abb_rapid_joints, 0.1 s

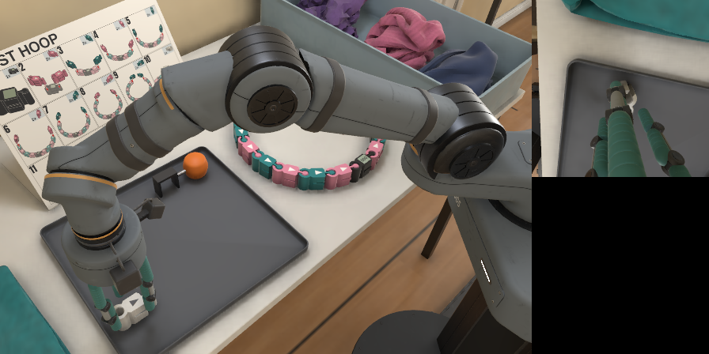R joints 6 -18 58 68 -17 63 -100, 679 75 55, 0 0 -100, 100 8 0, 51. Torso joints 741. Base. Camera 493 463 766, -4 -68 -73, -100 3 3
MoveAbsJ [6.4,-17.8,58.4,67.6,-17.3,63.3,-100.3], vmax, fine, tool0;
g_MoveTo 50.7;
Set_torso [740.6];
Set_base [0.0,0.0,0.0];

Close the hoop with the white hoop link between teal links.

MoveAbsJ [6.5,-18.0,59.5,67.9,-16.8,61.4,-99.6], vmax, fine, tool0;
Set_base [-0.1,-0.2,0.0];
